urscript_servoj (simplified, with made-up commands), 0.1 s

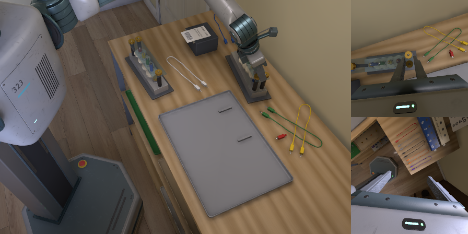R joints 22 131 -9 117 132 -87 15, 332 -501 1228, 0 0 -100, 0 -100 0, 128. L joints 98 53 -114 94 -112 65 79, 716 441 903, 36 21 -91, 50 -87 0, 28. Torso joints 698. Base. Camera 644 -458 1789, -17 57 -80, 97 26 -2
right: servoj([0.3799, 2.2860, -0.1520, 2.0505, 2.2955, -1.5200, 0.2634])
right: rq_move(0)
left: servoj([1.7176, 0.9254, -1.9972, 1.6398, -1.9504, 1.1363, 1.3704])
left: rq_move(199)
set_torso([0.698])
set_base([0.000, 0.000, 0.0000])

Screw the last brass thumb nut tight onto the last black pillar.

right: servoj([0.3808, 2.2851, -0.1534, 2.0502, 2.2948, -1.5203, 0.2625])
left: servoj([1.7155, 0.9014, -1.9915, 1.6421, -1.9566, 1.1926, 1.4911])
left: rq_move(201)
set_base([0.000, 0.000, 0.0001])
